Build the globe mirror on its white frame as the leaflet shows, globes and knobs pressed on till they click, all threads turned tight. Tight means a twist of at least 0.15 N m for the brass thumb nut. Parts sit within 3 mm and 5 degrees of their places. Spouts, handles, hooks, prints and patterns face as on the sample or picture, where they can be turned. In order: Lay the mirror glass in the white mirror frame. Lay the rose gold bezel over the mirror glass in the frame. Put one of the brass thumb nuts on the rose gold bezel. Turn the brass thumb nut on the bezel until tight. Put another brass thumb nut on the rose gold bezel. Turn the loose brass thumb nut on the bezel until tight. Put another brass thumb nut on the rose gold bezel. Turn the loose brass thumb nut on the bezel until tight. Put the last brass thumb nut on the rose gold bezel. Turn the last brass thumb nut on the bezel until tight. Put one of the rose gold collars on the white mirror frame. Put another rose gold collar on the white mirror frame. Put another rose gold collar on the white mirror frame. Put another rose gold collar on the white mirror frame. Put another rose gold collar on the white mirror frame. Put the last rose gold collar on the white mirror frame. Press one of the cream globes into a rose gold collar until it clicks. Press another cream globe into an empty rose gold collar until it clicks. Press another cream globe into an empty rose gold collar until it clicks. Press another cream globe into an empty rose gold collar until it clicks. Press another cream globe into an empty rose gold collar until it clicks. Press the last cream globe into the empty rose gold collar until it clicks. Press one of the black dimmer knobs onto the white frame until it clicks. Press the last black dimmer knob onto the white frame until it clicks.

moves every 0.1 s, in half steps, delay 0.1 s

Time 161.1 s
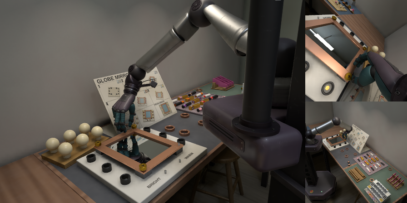C518 R474591459500600500446500416038t509521624i524574625m507575626r490540566l479539560e552484465

R535500470t505496501
R513498458t506499500
R493498455t505502500
R472498466t503504499
R459498483t500505499
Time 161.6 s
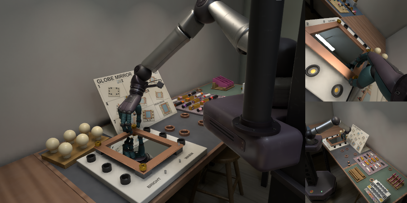C518 R476591453500600500446500416045t518515625i524574625m507575626r490540566l479539560e553482464

R458498510t498505499
R467498533t494504500
R491500545t492501500
R515500547t493497501
R535502534t495493501
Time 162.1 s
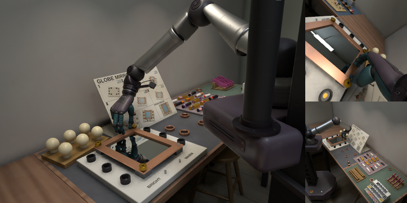C518 R470591456500600500446500416033t515527623i524574625m507575626r490540566l479539560e549485464

R547500518t499491502
R545500493t502491501
R538500473t506495501
R515498458t506498500
R495498455t505502500
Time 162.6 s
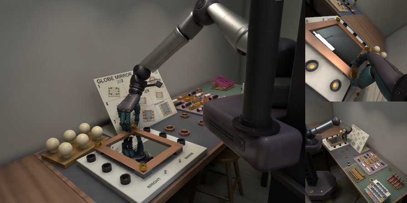C518 R478591457500600500447500415045t513514625i524574625m507575626r490540566l479539560e554482465

R472498466t503503500
R459500483t501505500
R458500510t498506500
R469500533t494505499
R490500547t491502499
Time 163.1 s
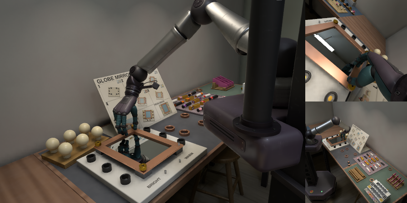C518 R472591452500600500446500416038t522522625i524574625m507575626r490540566l479539560e549484464

R514500549t492497500
R536500536t494493501
R546500520t498491501e525490506
R544500513t502491501
R535500515t505494501
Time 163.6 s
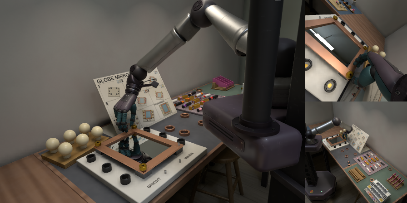C518 R475591460500600500447500415041t510518624i524574625m507575626r490540566l479539560e553484465

R521500516t504498501
Rt503501500
Rt502503500
hold
hold
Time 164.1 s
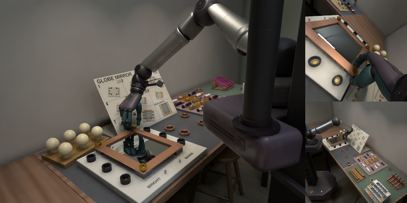C518 R478592462500600500446500416040t515519625i524574625m507575626r490540566l479539560e554484466

Rt500501500
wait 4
R497498489
R493498480
R498498468
R507498465
R505498458
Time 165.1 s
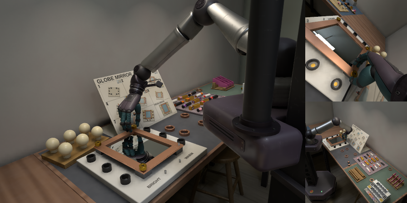C518 R477592458500600500447500416042t515517625i524574625m507575626r490540566l479539560e554483465

R495498455
R476498463
R463498476t499506499
R457498499
R460498521t494506499
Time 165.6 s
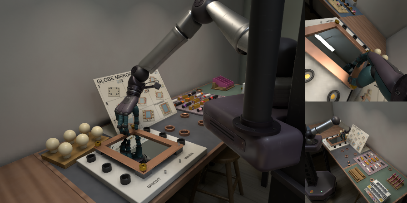C518 R472592452500600500446500416037t520522624i524574625m507575626r490540566l479539560e550483463

R476498537t492502500
R499498545t493498500
R521500538t496496500
R537500526t499496500
R542498505t501496501
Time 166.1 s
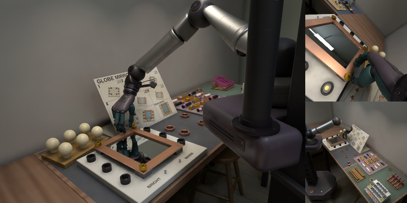C518 R473592460500600500446500416039t510521624i524574625m507575626r490540566l479539560e551485465

R544498491
R538498489t504499501
R530498497t504501500
R511498513t503501500
R496498524t502501500
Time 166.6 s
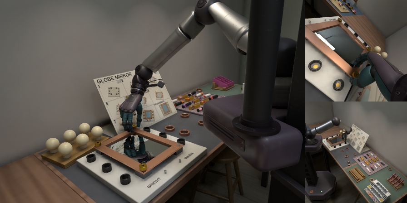C518 R479592460500600500446500416041t515518625i524574625m507575626r490540566l479539560e555483466

R491498520t501501500
hold
hold
hold
hold
hold
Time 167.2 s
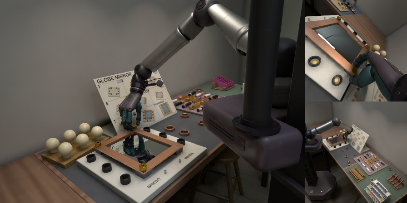C518 R478591462500600500447500416040t515519625i524574625m507575626r490540566l479539560e554484466

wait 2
R497498489
R493500480
R500498469
R509498463
R507498458
R495498453
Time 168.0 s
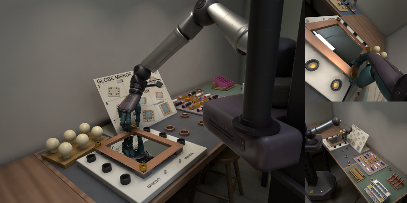C518 R478592457500600500446500416043t515517625i524574625m507575626r490540566l479539560e554483465

R475498463t500504499
R460498477t498505499
R458498502
R463498524t494503500
R482498539t494500500
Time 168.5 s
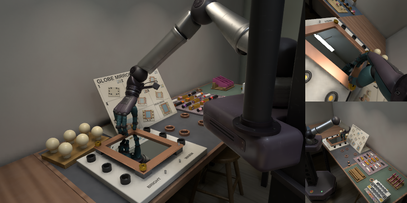C518 R471591453500600500446500416036t517524624i524574625m507575626r490540566l479539560e549484464

R505500547t495497500
R536500544t497495500e518502509
R556500539t499494501
R551498526t502494501
Rt503497501
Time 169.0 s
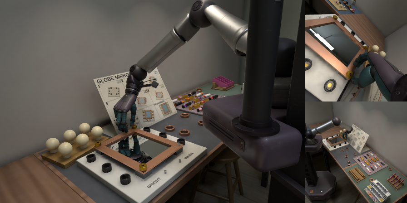C518 R476592461500600500446500416041t512519624i524574625m507575626r490540566l479539560e553484465

Rt503500500
hold
hold
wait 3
Rt500505500i500495500m500494500
R502496499
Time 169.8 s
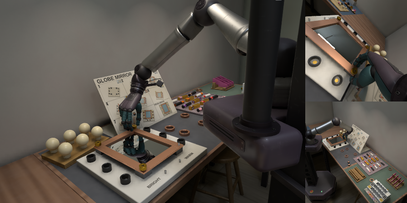C518 R478592462500600500446500416035t515521624i524572625m507571626r490540566l479539560e554484465

R502498499i500495500m500494500
R502500499t500504500i500495500m500494500
Rt500504500i500495500m500494500
Rt500504500i500495500m500494500
R502500499t500504500i500495500m500494500
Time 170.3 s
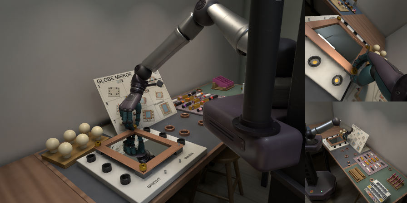C518 R478592462500600500446500416022t515527624i524565625m507563626r490540566l479539560e554484466

Rt500504500i500495500m500499500
Rt500502500i500495500
Ri500499500m500497499
Rt501508498i499496499m500494498r500500499l500500499
Rt501515495i498493497m499491496r500500497l500500497
Rt502519494i498491497m499490496l501500497
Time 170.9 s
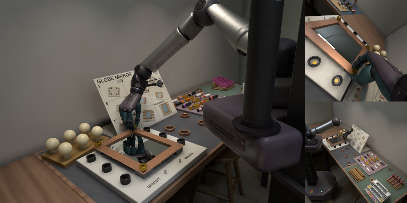C518 R478592462500600500447500416017t515530624i524561626m507561626r490540565l479539558e554484466

Rm499490496r500500497
Ri499491497m500489496r500500497l501501497
hold
R502500499500518500500r500500497l500500498
R504500499500548500500i498491497m499490496r500501497l500500498
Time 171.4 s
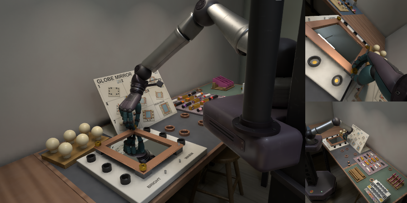C518 R477592462500600500443500418016t515530624i524560625m507560625r490540560l479540554e554484466

R504500499500574500500
R504500499500588500500
R504498501500592500500r500501498l500501498
R504498501500590500500
R504500501500588500500
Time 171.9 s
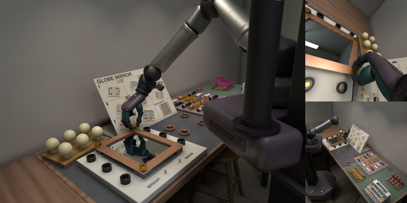C518 R478592462500600500406500465015t513530624i524560625m506560626r490541557l479541551e561476463

R504498499500586498500t505515496i498493498m500491497r499501499l500501499
R504498499500584498500t505517495i498492497m500490496
R504500499502582500500t505518494r499502499
R504500499502582500500i498491497
R504500499500584500500r500501500e458478464
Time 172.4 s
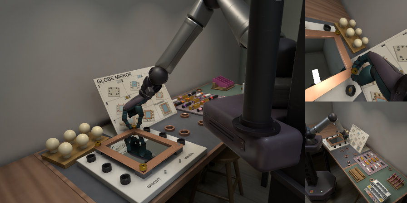C518 R478592462500600500402500519015t514530624i524561625m507561626r490543555l478542551e558469458

R502500499500584498500
R502500499500584498500t504515495i499492497m499491496e443484458
R503498497502582499500t504517495i498491497m499490496
R505498497502582500500t505519494
R505498497500580500500
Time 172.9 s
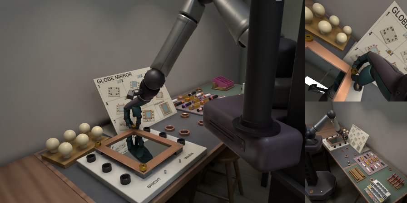C518 R477592462500600500429500571015t514530624i524560625m506560625r490543556l478542551e547466450

R504498499500580500500
R502500499500578498500
R503500497500578498500
R503498497500578498500
R503498497500578500500
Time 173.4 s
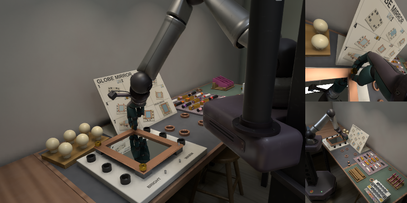C518 R478592462500600500484500599015t515530624i524560625m506560626r490543556l478542551e537468444

R503498497500580500500
R503498497500582500500
R503498497500568500500
R503498497500544498500
hold
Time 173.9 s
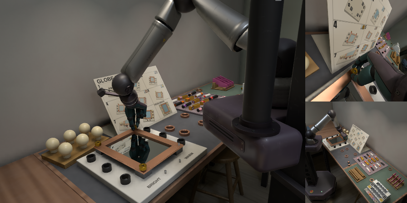C518 R478592462500600500530500595015t515530624i524561625m506560626r490543556l478542551e530474443

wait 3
R502498499t502509498i499495499m500495498
R502496499t500499500i500499500m500499500
Rt500498500i500502500m500502500
R502498499500494502500t500496500i500504500m500504500
R502498499500466502500t500491500i500510499m500512499r500499502l500499501
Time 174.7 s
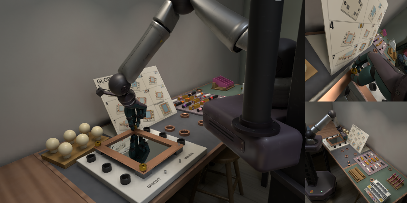C518 R478592462500600500530500595023t514526624i524564626m507564626r490543556l478542551e530474443

R502498499500436502500t500493500i500510499m500511499r500496504l501498505
R502498499500414500500t500497500i500506500m500506500r500499505l500499504
R502498499500406500500m500501500r500499503l501498504
R502498499500404500500r500500502l501499504
R502498499500406500500r500500502l501499504
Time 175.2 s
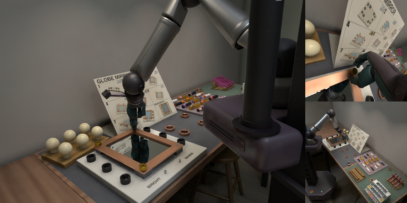C518 R477592462500600500470500595036t514522624i524572625m507572625r490540562l479539557e537468444

R503498497500406500500r500500502e555482527
R503498497500406500500r500500502
R505498497500406500500r500500502
R505498497500404502500r500500502
R504498499500402502500r500500502
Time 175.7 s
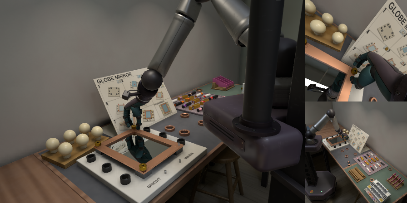C518 R478591462501600500421500561036t514522624i524572625m507572625r490541565l479539559e549465450

R504498499498402501500
R502498500500402500500
R502498500500402500500
R502498500500402502500e535540542
R504498501498400501500
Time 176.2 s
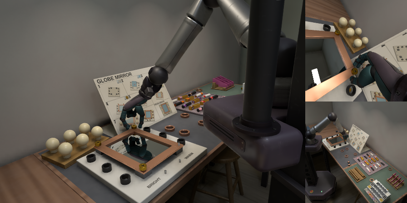C518 R478592461501600501401501487036t514522624i524572625m507572625r490541566l479539559e560471459

R502498500498398501500
R502498500500394502500
R504498499500390500500
R504498499500394500500
R504498499498422500500
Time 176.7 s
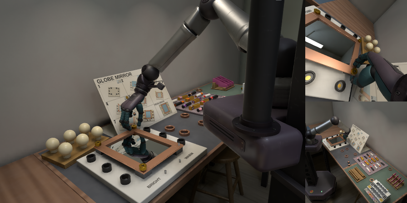C518 R478591462500600501432500427036t514522624i524572625m507572625r490541566l479539559e557481465

hold
hold
R503498497500496500500
hold
hold
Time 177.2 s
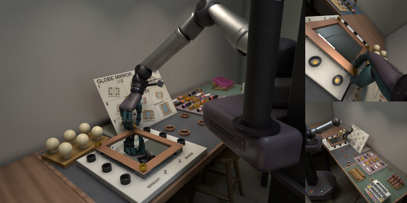C518 R478592462500600500447500415036t514522624i524572625m507572625r490541566l479539559e555484466

Rt501505500i500495500m500495500
R500500498
Ri500494500m500495500
Rt500503500i500494500m500495500
Rt500503500i500494500m500495500
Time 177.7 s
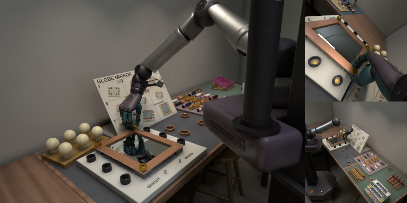C518 R478592461500600500446500416023t515527624i524564626m507565625r490541566l479539559e555485466

Rt500504500i500501500m500495500
Rt500504500i500503500m500495500
R502498499500504500500t500499500m500497500
R502500499500530500500t500506498i499494499m500497498
R504500499500558500500t501514496i499490498m499494497r500500497l500501498
